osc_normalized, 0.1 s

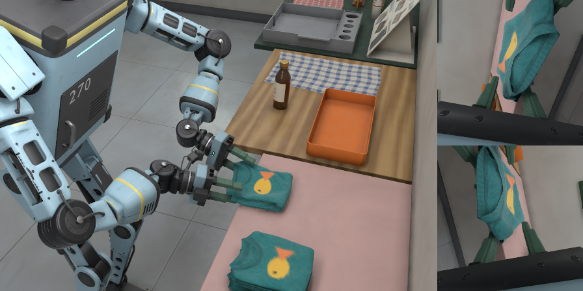R 504 10 827, 92 30 -26, 27 0 96, 42. L 503 131 827, 96 -10 -28, -28 0 -96, 42. Base. Camera 792 -902 1703, -28 75 -60, 94 35 0

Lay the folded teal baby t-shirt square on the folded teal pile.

[0.008, -0.001, 0.000, 0.000, 0.000, 0.000, 0.23, 0.007, 0.001, 0.001, 0.000, 0.000, 0.000, 0.24, 0.000, 0.000, 0.000]
